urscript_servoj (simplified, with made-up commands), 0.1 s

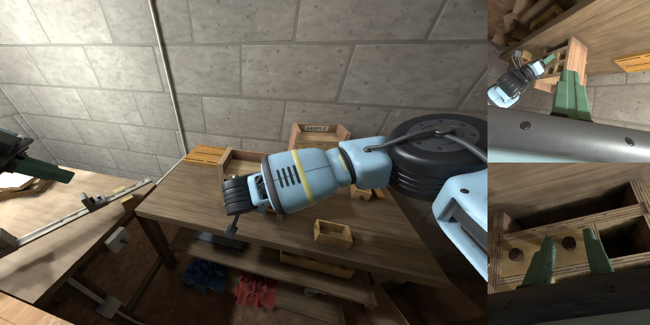R joints 131 8 -117 98 62 -75 114, 574 -31 903, 59 -16 -79, 26 97 0, 35. L joints 73 63 -7 100 108 -100 -36, 478 373 1106, 26 -66 -71, 93 36 0, 0. Torso joints 403. Base. Head -1 35. Camera 203 -2 1326, 82 -2 -57, -2 -100 0
right: servoj([2.2785, 0.1351, -2.0483, 1.7033, 1.0862, -1.3015, 1.9839])
right: rq_move(174)
left: servoj([1.2751, 1.0981, -0.1193, 1.7418, 1.8912, -1.7434, -0.6256])
left: rq_move(255)
set_torso([0.403])
set_base([0.000, 0.000, 0.0000])
set_head([-0.0195, 0.6033])

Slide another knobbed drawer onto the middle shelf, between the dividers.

right: servoj([2.3091, 0.1413, -2.0201, 1.7534, 1.1113, -1.3409, 1.9992])
left: servoj([1.2734, 1.0990, -0.1180, 1.7428, 1.8919, -1.7429, -0.6256])
